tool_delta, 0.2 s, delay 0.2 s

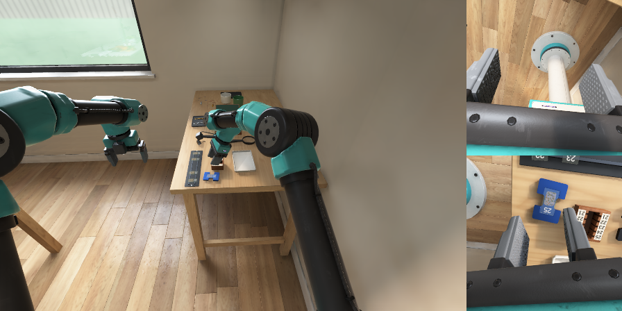R -88 568 690, -41 91 -7, -33 -8 94, 43. L -372 452 548, 0 100 0, 98 0 19, 94. Camera 693, 0 62 78, 100 0 0

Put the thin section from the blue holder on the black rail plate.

R501507549491508533500 L500500500
